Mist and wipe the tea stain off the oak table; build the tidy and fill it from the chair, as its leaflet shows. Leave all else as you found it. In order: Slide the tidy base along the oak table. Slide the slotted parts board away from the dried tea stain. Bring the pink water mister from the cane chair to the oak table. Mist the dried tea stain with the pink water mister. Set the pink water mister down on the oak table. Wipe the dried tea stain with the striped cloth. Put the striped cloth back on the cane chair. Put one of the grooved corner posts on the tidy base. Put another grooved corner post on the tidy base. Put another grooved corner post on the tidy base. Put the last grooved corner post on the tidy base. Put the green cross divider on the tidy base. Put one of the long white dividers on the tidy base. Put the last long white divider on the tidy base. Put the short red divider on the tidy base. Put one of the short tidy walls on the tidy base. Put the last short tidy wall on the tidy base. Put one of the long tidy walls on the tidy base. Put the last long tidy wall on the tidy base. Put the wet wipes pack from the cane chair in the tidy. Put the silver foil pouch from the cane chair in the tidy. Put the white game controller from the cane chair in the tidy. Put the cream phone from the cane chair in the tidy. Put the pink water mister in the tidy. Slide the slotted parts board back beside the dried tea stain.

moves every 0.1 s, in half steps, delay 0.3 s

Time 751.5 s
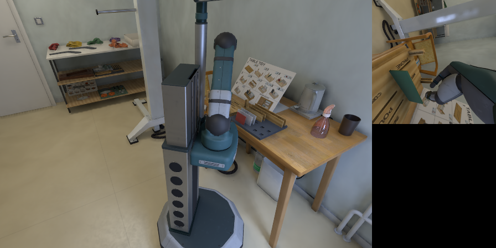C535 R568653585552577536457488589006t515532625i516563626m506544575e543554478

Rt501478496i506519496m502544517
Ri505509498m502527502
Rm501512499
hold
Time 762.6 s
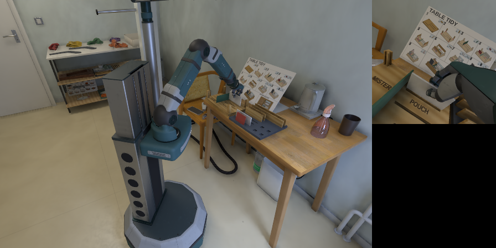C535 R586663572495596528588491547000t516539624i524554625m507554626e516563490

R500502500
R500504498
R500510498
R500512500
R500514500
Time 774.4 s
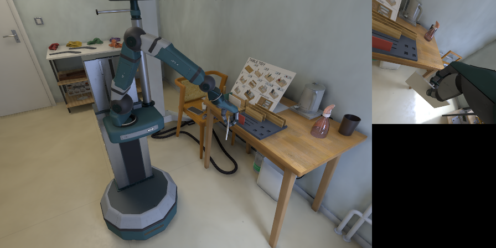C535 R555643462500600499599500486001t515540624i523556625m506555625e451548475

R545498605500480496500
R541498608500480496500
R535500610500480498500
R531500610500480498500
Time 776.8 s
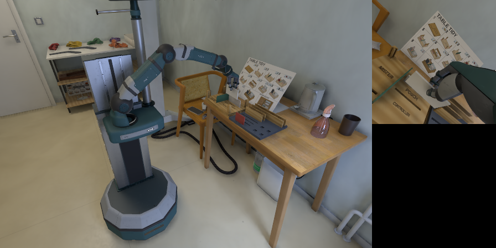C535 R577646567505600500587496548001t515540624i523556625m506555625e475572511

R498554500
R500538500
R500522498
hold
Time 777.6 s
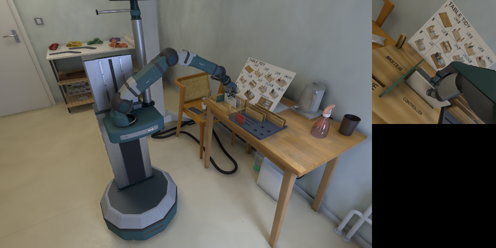C535 R576662568504600499587497550001t515540624i523556625m506555625e479577513

R498510500
R498512500
R500516500
R502514498
R500512500
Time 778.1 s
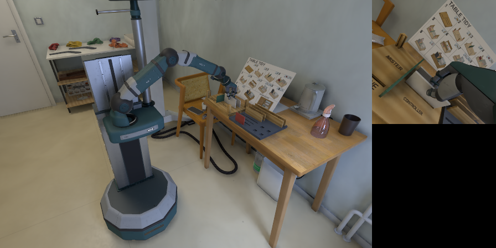C535 R576663568504600499587497550001t515540624i523556625m506555625e479578513

hold
hold
hold
R500500498t503510497i500497499
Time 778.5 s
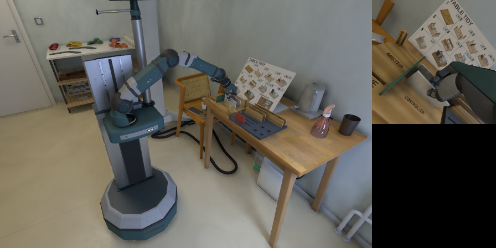C535 R576666568504600499587497550001t514539624i523555625m506555625e479579513

R500500496
R500502498
R500504500
R500504504
R498504506500498500500
R498504504
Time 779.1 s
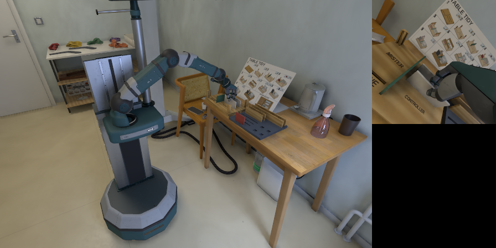C535 R576666568504600499587497550001t515540624i524556625m506555624e479579513

R498502502
hold
hold
Rt502507498i499497499m500497499
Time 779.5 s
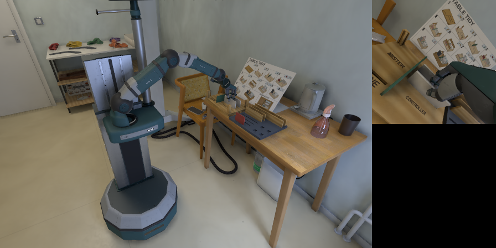C535 R576667569504600498586497551001t515540624i524556625m506555624e480579514

R500504500t501502500i500499500m500499500
Rt500499500i500501500m500501500
Rt500497500i500503500m500503500
Rt500496500i500504500m500504500
hold
Rt500497500i500501500
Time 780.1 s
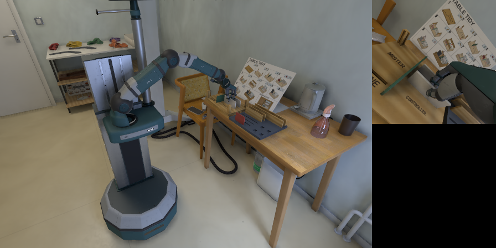C535 R576667569504600498586497550003t515538625i524556625m507555625e480580514

Rm500501500
Rm500501500
Rt500499500i500501500
hold
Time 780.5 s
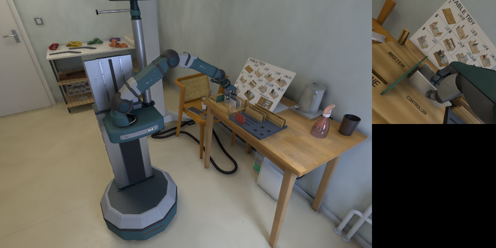C535 R576667569504600498586497550010t515535625i524560625m507559625e480580514

hold
R498480500
R500458498
R500434492
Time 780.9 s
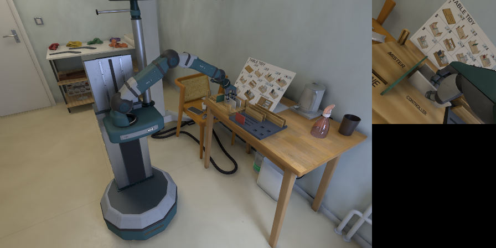C535 R576667569504600498586497550012t515533625i524561625m507560625e480580514

R504428478498500500500
R509450450494500498500
R515482422492498494500
R517500406490498494500
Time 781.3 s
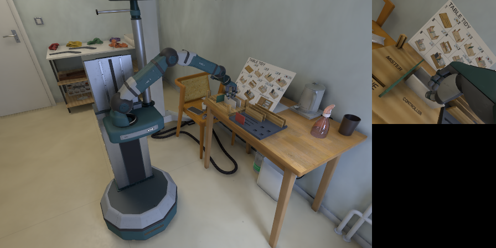C535 R576658568504600498586497550012t515533625i524561625m507560625e477575512

R517502402488500494500
R515504400488500496500
R513506400488500494500
R509506400488500494500
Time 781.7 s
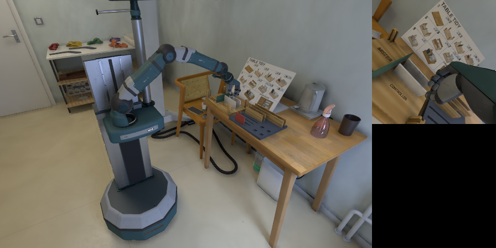C535 R579654551508599492586497551012t515533625i524561625m507560625e476570504

R507504400488500496500
R505504398488500496500
R503504404488500496500
R501502438
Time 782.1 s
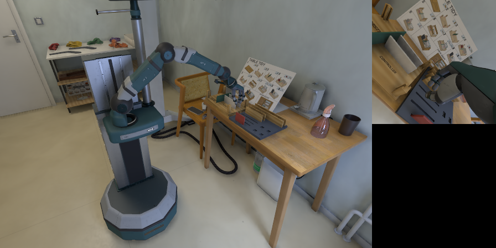C535 R582655531512598484586498551012t515533625i524561625m507560625e476567497

R502502476496500500500
R502500494
hold
hold
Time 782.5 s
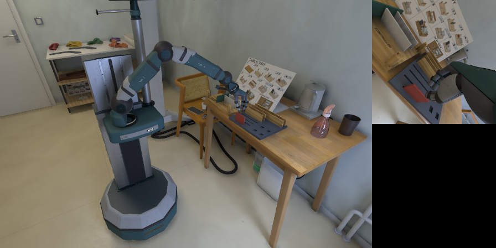C535 R582655515514597478586500551012t515533625i524561625m507560625e475565493

hold
R500524500
R498546500
R498550500
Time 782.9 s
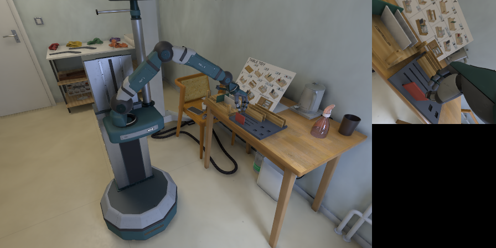C535 R583655515514596477586500552012t515533625i524561625m507560625e475565492

R500538500
R500534500
R500530500
R498518500
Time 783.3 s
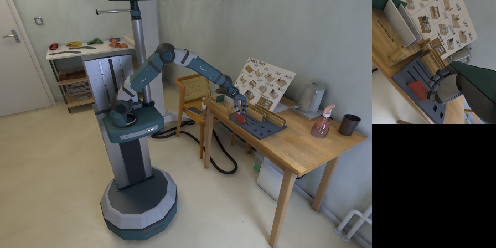C535 R583663515513596477586500552012t515533625i524561625m507560625e477568493

R498506500
hold
hold
Rt500506500i500496500m500496500
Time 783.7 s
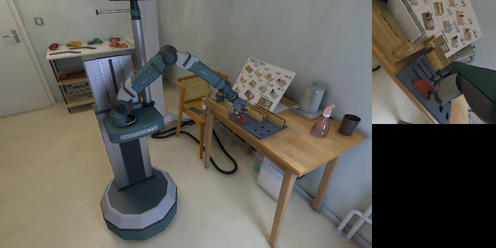C535 R583668515513596477586500552012t515533625i524561625m507560625e479570493

hold
Rt500506500i500496500m500496500
Rt500505500i500496500m500495500
Rt500500499i500496500m499500500
Rt500500499m500501500
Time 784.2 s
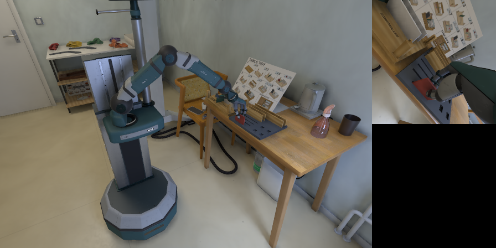C535 R583669515514596477586500552005t515538625i524558625m507557625e479570493

Rt501507498i499499499m500498499
Rt501512497i499498499m500496498
Rt501514496i499497498m499494498
Ri499495498
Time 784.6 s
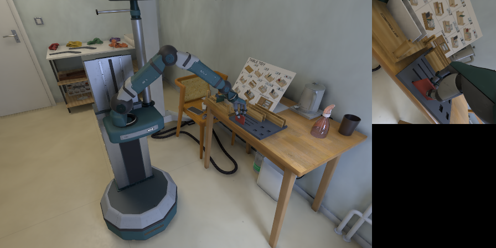C535 R583668515514596477586500552003t515538624i524555626m507556625e479570493

hold
Rm500494497
hold
hold
R500488500
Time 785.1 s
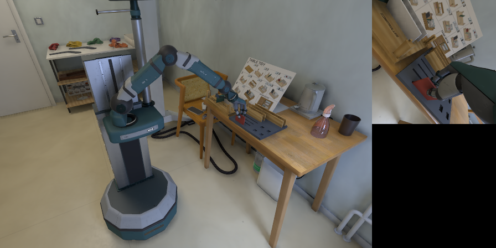C535 R583668515514596477586500552000t515540624i524556625m506556625e479570493

R500472500
R500442500
R500416500
R500400500
R498406498
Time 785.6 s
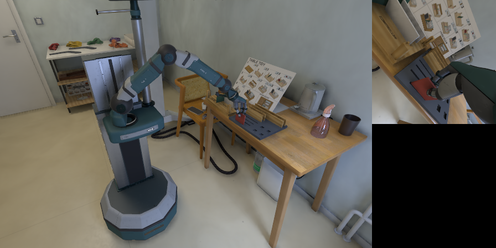C535 R583663515514596477586500552000t515540624i524556625m507556625e477568493

R500440498
R500478500
R500498500
hold
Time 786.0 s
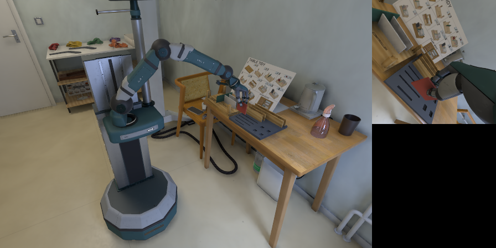C535 R582646515514596477586500552000t515540624i524556625m507556625e472563492

R500500492
R506500462500506498500
R509500428500512498500
R509498410500516498500
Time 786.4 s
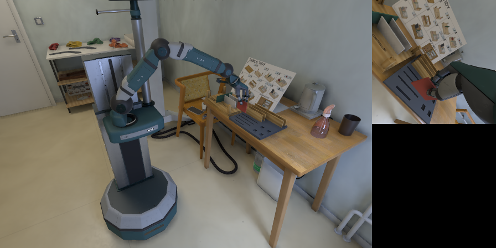C535 R583645514514596477586500551000t515540624i524556625m507556625e472562492

R511500406500516498500
R511500406500516498500
R509500410500514498500
R505498440
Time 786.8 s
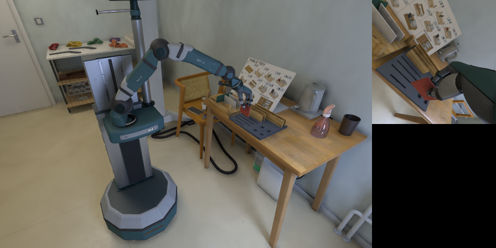C535 R585645498513596476590499543000t515540624i524556625m507556625e472561486

R502498476500504500500
hold
R500500498t501510497
hold
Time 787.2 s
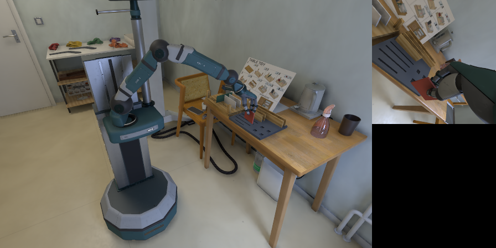C535 R586645486512596475593498537000t515540624i524556625m507556625e472561482

hold
B498500501
B491500502
B481500504
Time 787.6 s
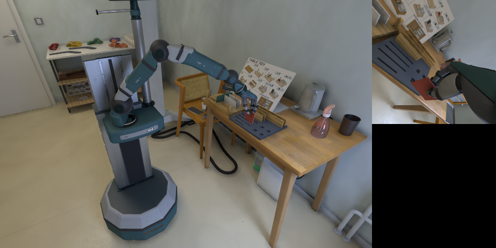C535 R586645486512596475593498536001t515540625i524556625m507556625e472561482

B470500507
B460500510
B452499512
B444499513
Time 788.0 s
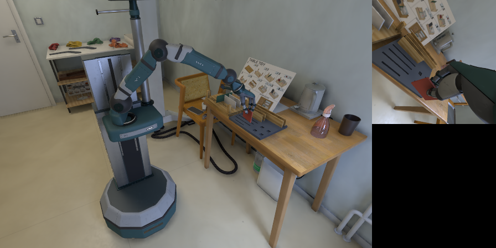C535 R583645494512596476593498537001t515540625i524556625m507556625e469561489

B438499514
B433499514
B431499516
B429499516
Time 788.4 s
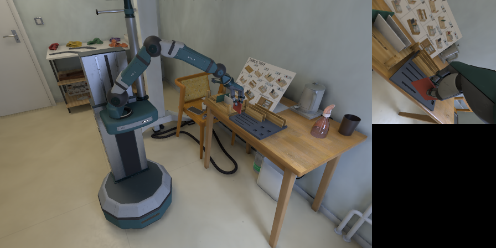C535 R573645516512596476592498540001t515540625i524556625m507556625e461561504

B429499516
B431499515
B435499515
B440499514
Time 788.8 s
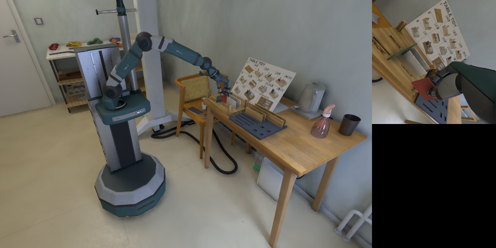C535 R557645548514596477590498544001t515540625i524556625m507556625e446561531

B447499512
B455500510
B463500507
B472500506
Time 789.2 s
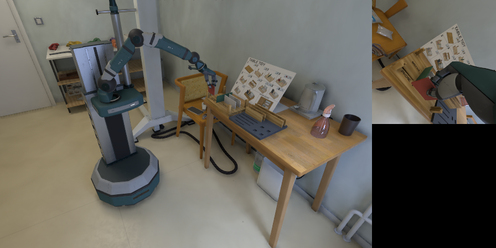C535 R541645578515596477588498548001t515540625i524556625m507556625e430561556

B483500505
hold
hold
hold
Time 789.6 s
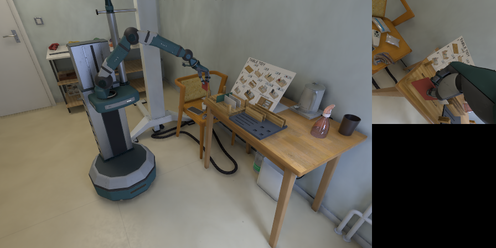C535 R532645593515596477587498550001t515540625i524556625m507556625e421561571

hold
hold
hold
R532504498500502500500
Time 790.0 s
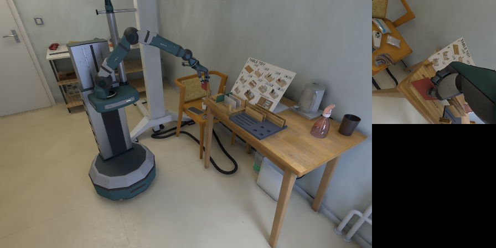C535 R532645594515596477587498550001t515540625i524556625m507556625e420561572

R564506495
R582512493500502500500
R578512491500502500500
R562524493500502500500
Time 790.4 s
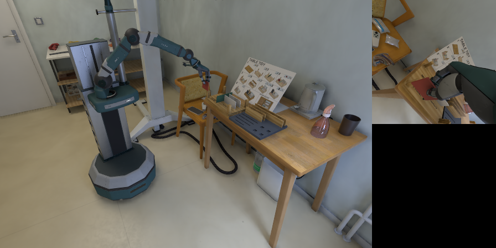C535 R538645593515596477587498549001t515540625i524556625m507556625e425566573

R546542495
R524558498
R508564498500500498500
R500558500
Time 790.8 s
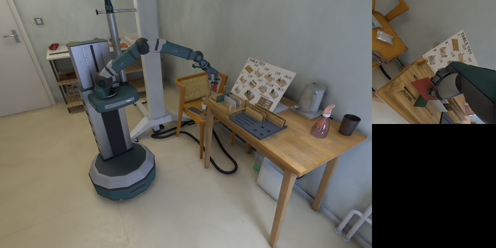C535 R550649592513596477588499548001t515540625i524556625m507556625e434577573

R498544500
R498522500
hold
R500500500
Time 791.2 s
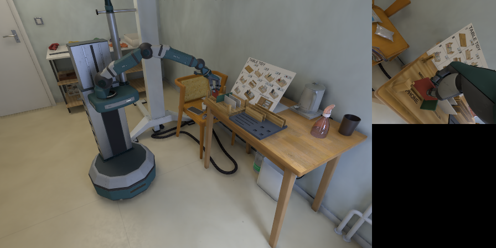C535 R553662592514596477588499548001t515540625i524556625m507556625e438584574

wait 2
R498502500
R496506500500500498500
R496510500
R498512500
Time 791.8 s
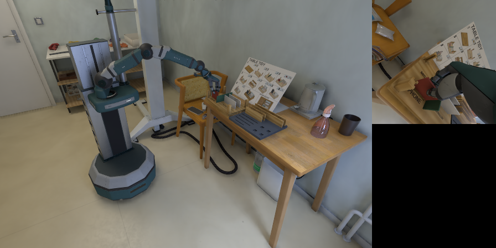C535 R552664592514596477588499548001t515540625i524556625m507556625e439584574

R500514498
R500514498
R500508500
hold
